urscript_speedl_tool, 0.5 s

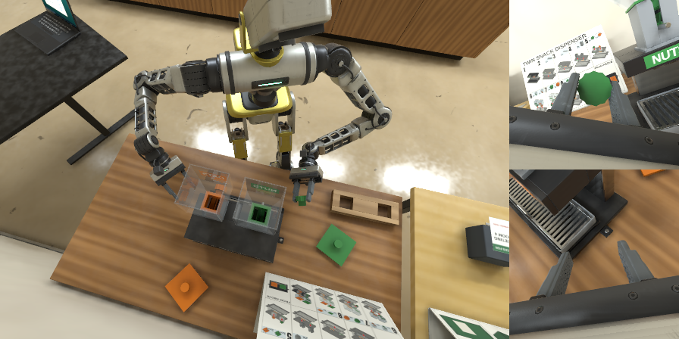R -269 815 257, 45 71 -55, -77 0 -63, 62. L 160 772 214, -27 -15 -95, -80 59 13, 40. Base. Camera 933, 0 92 39, 100 1 0

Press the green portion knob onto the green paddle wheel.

speedl(in_tool([0.000, 0.000, 0.000, 0.00, 0.00, 0.00]), a=5) # right
rq_move(110) # right
speedl(in_tool([0.163, 0.143, 0.047, -0.20, 0.76, 0.20]), a=5) # left
rq_move(188) # left
set_base([0.000, 0.000, 0.000])
